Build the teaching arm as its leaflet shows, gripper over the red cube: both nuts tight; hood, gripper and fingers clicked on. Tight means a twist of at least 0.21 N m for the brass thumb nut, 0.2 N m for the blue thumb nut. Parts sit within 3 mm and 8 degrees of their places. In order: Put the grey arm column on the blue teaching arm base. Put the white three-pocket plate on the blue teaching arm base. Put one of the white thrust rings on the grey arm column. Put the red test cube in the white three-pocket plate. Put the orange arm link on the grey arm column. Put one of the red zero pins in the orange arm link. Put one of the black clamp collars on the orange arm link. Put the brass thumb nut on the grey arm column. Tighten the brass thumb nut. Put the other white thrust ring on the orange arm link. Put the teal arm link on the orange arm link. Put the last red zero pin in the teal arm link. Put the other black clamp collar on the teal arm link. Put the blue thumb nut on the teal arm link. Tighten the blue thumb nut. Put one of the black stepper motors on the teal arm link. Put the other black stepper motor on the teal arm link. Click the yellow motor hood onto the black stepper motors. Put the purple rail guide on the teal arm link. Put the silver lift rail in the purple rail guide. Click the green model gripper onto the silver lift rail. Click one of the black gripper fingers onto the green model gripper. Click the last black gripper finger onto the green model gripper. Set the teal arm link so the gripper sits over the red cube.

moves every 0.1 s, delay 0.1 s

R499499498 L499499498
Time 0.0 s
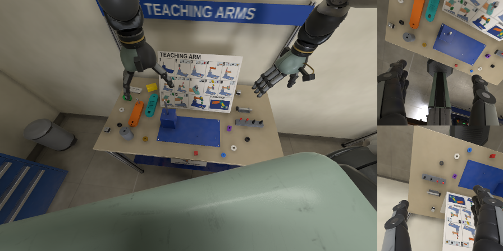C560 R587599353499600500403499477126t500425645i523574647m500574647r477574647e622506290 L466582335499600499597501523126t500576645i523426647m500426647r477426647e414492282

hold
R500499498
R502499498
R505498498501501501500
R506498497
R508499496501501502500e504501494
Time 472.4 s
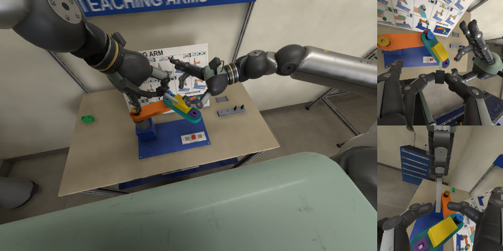C560 R495580326407531480468460586025t500478628i523601631m500520630r477603629e629553300 L479570318536587533589457515012t500515644i523421645m500486646r477416643e384498263

R522508512527488496500
R523508512530486496500
R522508512531484496500 L502499499499499500500
R522507512531483495500e497490504 L506499500497498501500
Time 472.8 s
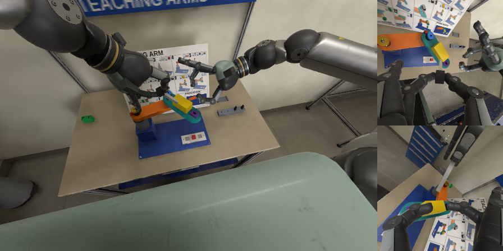C560 R505584333413544479452431555025t500478628i523601631m500520630r477603629e631550298 L479570318536587533589457515012t500515644i523421645m500486646r477416643e385498263

R521507512530482495500e497489506 L511499502495495502500
R520507512529480496500e495490508 L515499504494493502500
R520507510528479496500 L518499505491490503500
R519507511528478495500 L521499506488487504500
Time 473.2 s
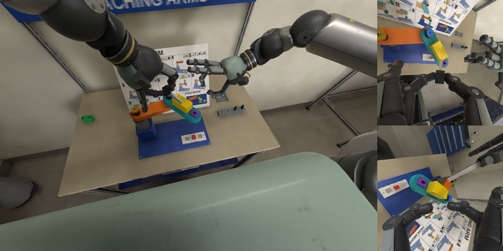C560 R515588338421558479440420504025t500478628i523601631m500520630r477603629e629546300 L485570320531591529588461526012t500515644i523421645m500486646r477416643e392494268

R519507510527477495500 L524499506487485506500e549485521
R519507510526475495500 L525499507486483507500e555486520
R519506510525474495500 L525499507487482508500
R518506510524474496500 L523500506488483508500
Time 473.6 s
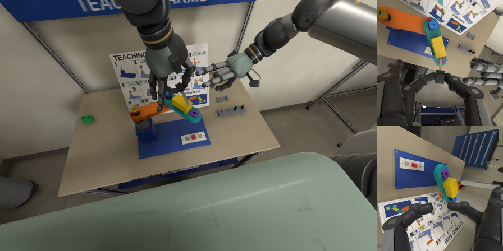C560 R524592344433571479444433452025t500478628i523601631m500520630r477603629e627542303 L495570323517597515581477554012t500515644i523421645m500486646r477416643e412488277

R518507510523473496500 L520502505490485507500
R518507510522472495500e489484510 L517503505492488506500
R518507510521471495500 L512505503494491505500
R518507511520470495500 L507508501496492504500
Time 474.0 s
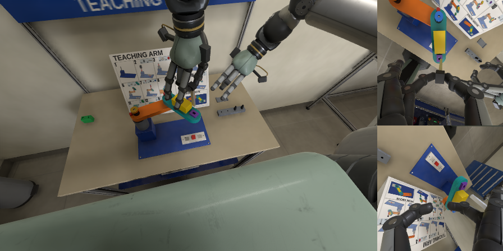C560 R532596349446582480469458414025t500478628i523601631m500520630r477603629e623537306 L503571326505600502569495572012t500515644i523421645m500486646r477416643e433487283

R519508511518469495500e487477508 L503509499498494503500
R521508512517469495500e487474506 L500507499499497502500
R521507512516470495500e487481507 L498503499499499501500
R521509511514470495500e487487508
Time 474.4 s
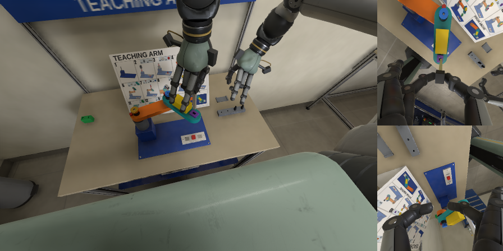C560 R542600355461590481512484402025t500478628i523601631m500520630r477603629e618529309 L505575326500600499564501577012t500515644i523421645m500486646r477416643e440489285

R520508511511473496500
R519507510509477496500
R516506509507482497500
R513505507505485497500
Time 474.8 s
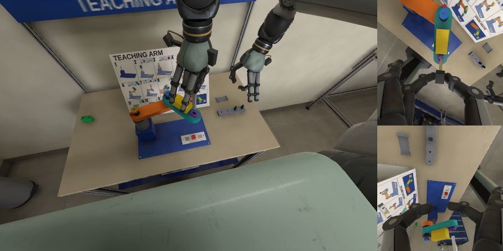C560 R551604360473595483548498412025t500478628i523601631m500520630r477603629e614524311 L505575326500600498564501577012t500515644i523421645m500486646r477416643e441489285

R510503504503489498500
R506502502502493499500 L499499498
R503501501502497499500
hold
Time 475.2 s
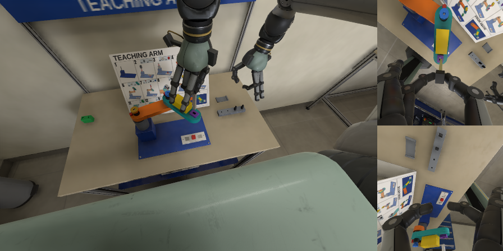C560 R556606363477596483560500420025t500478628i523601631m500520630r477603629e612523312 L505575326500600498564501577012t500515644i523421645m500486646r477416643e440489285

hold
hold
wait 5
R498498498
hold
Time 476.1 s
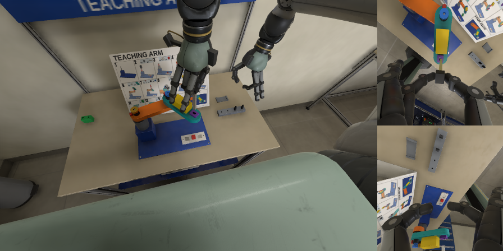C560 R556606363478596484560500420025t500478628i523601631m500520630r477603629e612523312 L505575326500600498564501577012t500515644i523421645m500486646r477416643e440489286

hold
hold
L499501496503500500500
L500503492506500500500
L500505488509499501500
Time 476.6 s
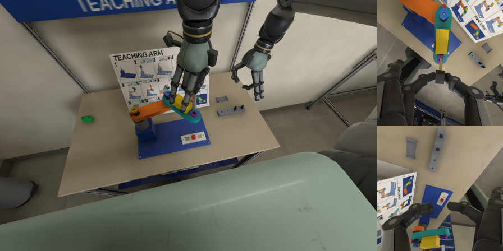C560 R555605363478596484560500420025t500478628i523601631m500520630r477603629e612523312 L505575326500600500564500577012t500515644i523421645m500486646r477416643e440489285

L500507485513499502500
L501507485514500501500
L501507486513500501500
L500505489509500501500
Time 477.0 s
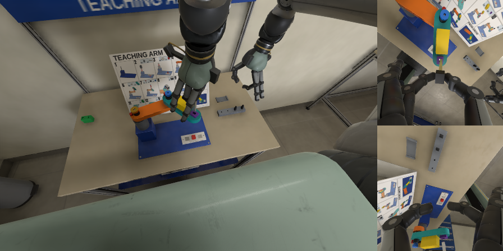C560 R555605363478596484560500420025t500478628i523601631m500520630r477603629e612523312 L505578321498598518563488576012t500515644i523421645m500486646r477416643e438487284

L499504492505500500500
L499504496
L499503498501500500500
L499502498
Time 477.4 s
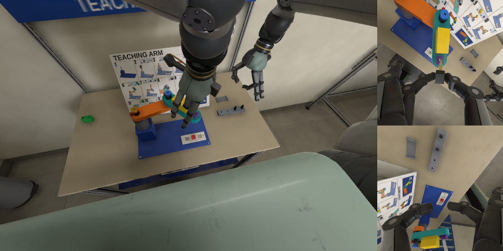C560 R555605363478596484560500420025t500478628i523601631m500520630r477603629e612523313 L506580318498596527563481575012t500515644i523421645m500486646r477416643e438486283

L499502498
L499501497
L500500496
L500500496
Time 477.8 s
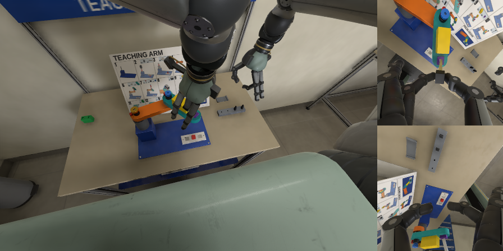C560 R555605363478596484560500420025t500478628i523601631m500520630r477603629e612523313 L506582318497596527563481575012t500515644i523421645m500486646r477416643e438486283

L500499497499500500500
L499498502495500500500
L499497508490500500500
L499498512487500500500
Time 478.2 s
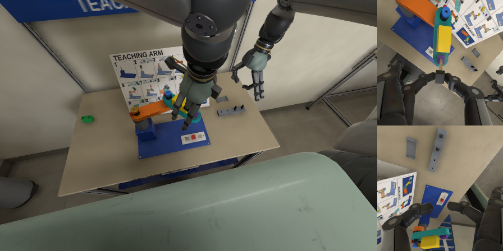C560 R555605363478596484560500420025t500478628i523601631m500520630r477603629e612523313 L506581318497597524563483575012t500515644i523421645m500486646r477416643e439487284

L499499514486500500500
L499499514486499501500
L499500511487499501500
L500503506493500500500
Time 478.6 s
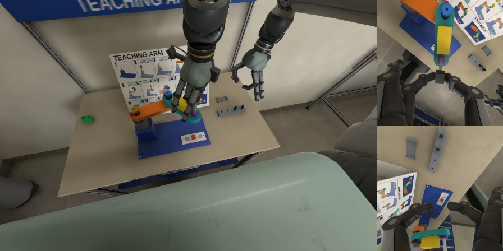C560 R556605363478596484560500420025t500478628i523601631m500520630r477603629e612523312 L506581324497600503563500578012t500515644i523421645m500486646r477416643e442491287

L499506501
L498504498500500500500
hold
hold
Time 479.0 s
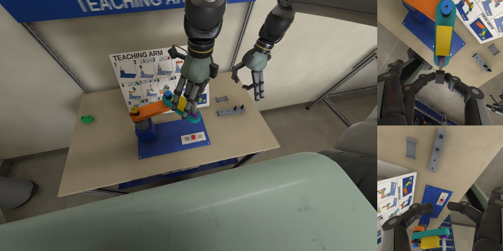C560 R555605363478596484560500420025t500478628i523601631m500520630r477603629e612523312 L506583325497600496563505578012t500515644i523421645m500486646r477416643e444493289

hold
hold
L499504499
L498509499
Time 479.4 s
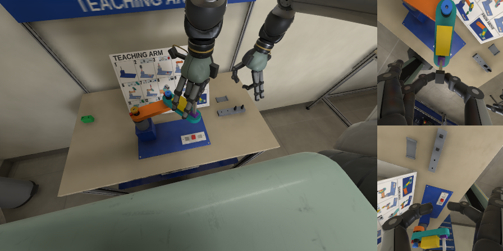C560 R555605363478596484560500420025t500478628i523601631m500520630r477603629e612523312 L506583325496600496563505578012t500515644i523421645m500486646r477416643e444493289

L498514499
L499517499
L499519498
L499519498
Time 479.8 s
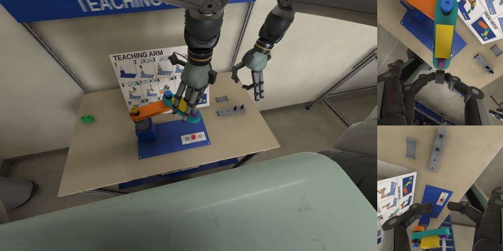C560 R555605363478596484560500420025t500478628i523601631m500520630r477603629e612523312 L506589326496600496563505578012t500515644i523421645m500486646r477416643e444496292

L498519498e502508506
L498518499
L499518498
L499516498
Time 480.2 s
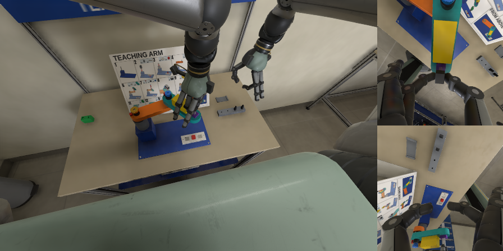C560 R555605363478596484560500420025t500478628i523601631m500520630r477603629e612523312 L506598326496600496563505578012t500515644i523421645m500486646r477416643e444500295

L499511499
L499507498
L498503498
hold
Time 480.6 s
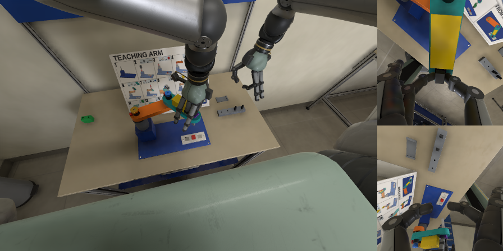C560 R555605363478596484560500420025t500478628i523601631m500520630r477603629e612523312 L506603325496600496563505578012t500515644i523421645m500486646r477416643e444503297

hold
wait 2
Lt500493498m500512496r500498499
Lt500499500m500501500r500499500
Lt500501500m500499500
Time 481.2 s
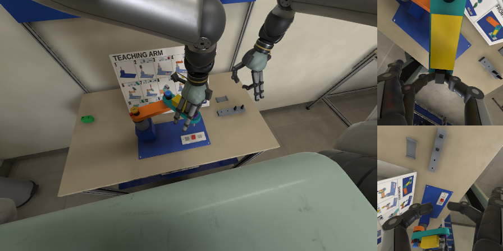C560 R555605363478596484560500420025t500478628i523601631m500520630r477603629e612523312 L505604326496600496563505578013t500516644i523421645m500485646r477416643e444503297

hold
Lt500501499m500500499r500501500
Lt500501500i500498499m500499500r500499500
Lt500505500i500494497m500495500r500497498
Lt500507500i500486492m500495500r500489493
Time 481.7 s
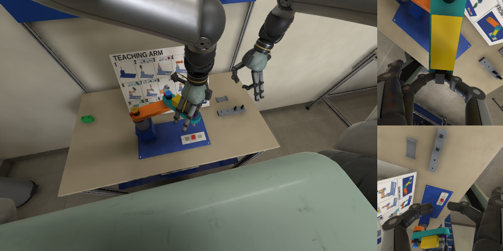C560 R555605363478596484560500420025t500478628i523601631m500520630r477603629e612523312 L505604326496600496563505578017t500518644i523421645m500483646r477416643e444503297

Lt500507500i500484490r500486490
Lt500503500i500484489r500487490
Li500489491r500491493
Li500493494r500493494
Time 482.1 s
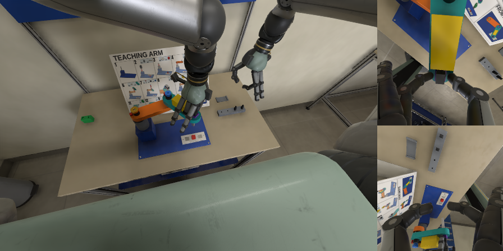C560 R555605363478596484560500420025t500478628i523601631m500520630r477603629e612523312 L505604325496600496563505578028t500524644i523403634m500479646r477404635e444503297

Lr500496496
Li500497498r500498498
Lr500499499
hold
L500496499r500499499
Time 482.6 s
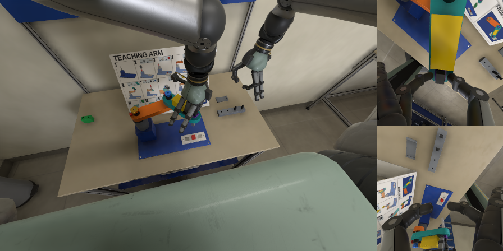C560 R555605363478596484560500420025t500478628i523601631m500520630r477603629e612523312 L505604325496600496563505578028t500524644i523397629m500479646r477398630e444503297

L500492499
L498486499t500504500m500495500
L494481500500498500500t500508500m500492500
L484481501501495500500t500511500m500489500
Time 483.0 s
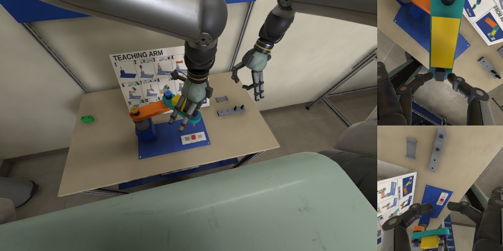C560 R555605363478596484560500420025t500478628i523601631m500520630r477603629e612523312 L505601326496600496563505578029t500524644i523397629m500478646r477398629e444501296

L470485503502492500500t500512500m500488500
L458488505502489500500t500512500m500488500
L450489507502485500500t500512500m500489500
L446489508503482501500
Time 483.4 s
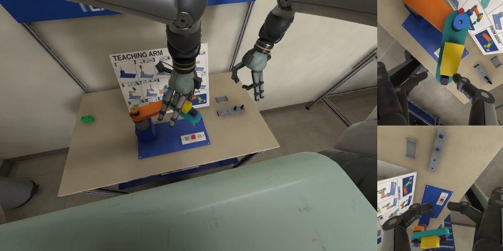C560 R555605363478596484560500420025t500478628i523601631m500520630r477603629e612523312 L493594328497600498553503585054t500536645i523397629m500465646r477397629e432498293

L445489508504480501500e462495485
L445489507504479500500e462496483
L445488507504477500500
L444489508505476500500
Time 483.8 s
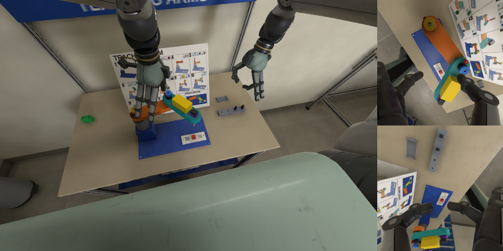C560 R556605363478596484560500420025t500478628i523601631m500520630r477603629e612523312 L470589332496600503526498597069t500544645i523397629m500458646r477397629e414496286

L443490508505476499500
L443494507505475499500
L444501507505474499500e469508483
L446509508505474498500e471512485
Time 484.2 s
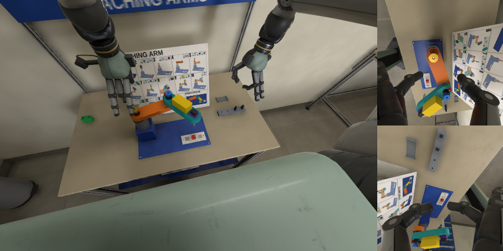C560 R556605363478596484560500420025t500478628i523601631m500520630r477603629e613523312 L446585336496600509489491599069t500545645i523397629m500458646r477397629e397498277

L446516508505474498500e470518486
L447523507506473497500e471522488
L450526506506473497500
L452529506506473496500
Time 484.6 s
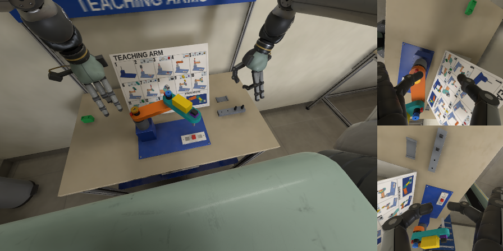C560 R556605363478596484560500420025t500478628i523601631m500520630r477603629e613523312 L422592340495599515450485586069t500545645i523397629m500458646r477397629e384505269

L454532506506474496500
L455534505506475496500
L456536505506475495500
L458536506506475495500e482533491
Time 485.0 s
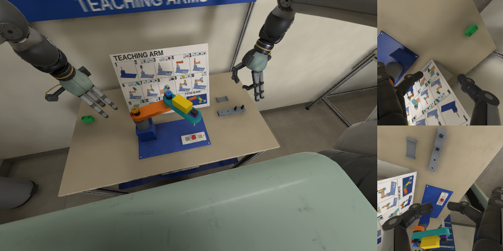C560 R556606363478596484560500420025t500478628i523601631m500520630r477603629e613523312 L402607343494598521420483557069t500545645i523397629m500458646r477397629e373517264

L458536505506476495500e485533492
L457537505506477495500e487532492
L458536506505479495500e488534492
L459535505505480495500e491531494
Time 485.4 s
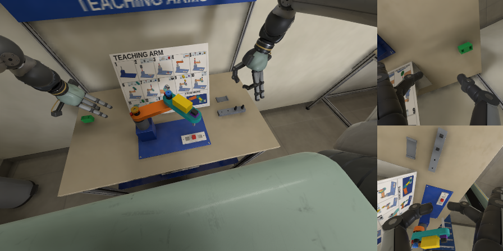C560 R556605363478596484560500420025t500478628i523601631m500520630r477603629e613523312 L383623346493596526403487523069t500545645i523397629m500458646r477397629e366531259

L459535504505481495500e495523497
L463532505505484495500
L469527505504488496500
L474523503503490497500
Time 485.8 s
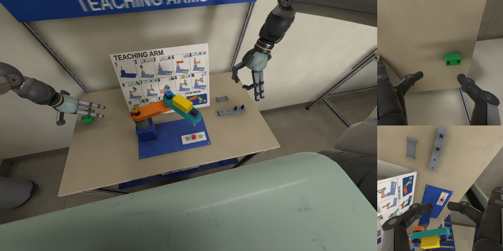C560 R556605363478596484560500420025t500478628i523601631m500520630r477603629e613523312 L365639349493595530400495494069t500545645i523397629m500458646r477397629e363542257

L479518503503492498500
L484513502502494499500
L488510501501496499500
L493506500501498499500
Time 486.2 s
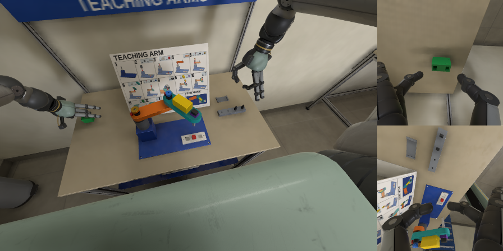C560 R556605363478596484560500420025t500478628i523601631m500520630r477603629e613523312 L355647350492594533402499481069t500545645i523397629m500458646r477397629e363547258

hold
hold
hold
hold
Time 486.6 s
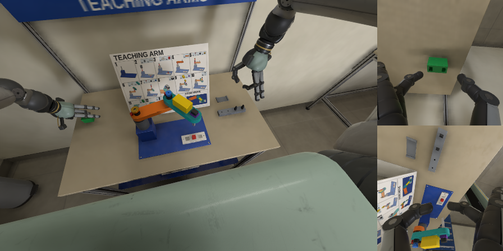C560 R556605363478596484560500420025t500478628i523601631m500520630r477603629e613523312 L353649350493594533402500479069t500545645i523397629m500458646r477397629e363548258

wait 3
L502499500
hold
L501499499
hold
